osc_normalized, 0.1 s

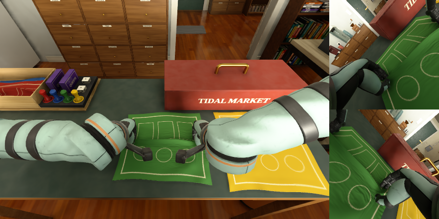R 484 -93 11, 1 0 -100, 100 0 1, 23, tips 14 24 103, 17 57 104, 4 63 104. L 490 97 10, 2 0 -100, -100 0 -2, 4, tips 15 -38 98, 17 -50 102, 3 -59 103. Base. Head 0 28. Camera 266 0 402, 67 0 -75, 0 -100 0

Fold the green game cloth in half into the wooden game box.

[-0.001, 0.002, 0.006, 0.000, 0.000, 0.000, -0.18, 0.001, -0.014, -0.001, 0.000, 0.018, -0.002, 0.000, 0.000, 0.000, 0.011, 0.004, 0.015, 0.000, 0.000, 0.000, 0.85, 0.001, 0.009, 0.005, 0.000, -0.007, 0.003, 0.000, 0.000, 0.000, 0.000, 0.000, 0.000, 0.000, 0.000]
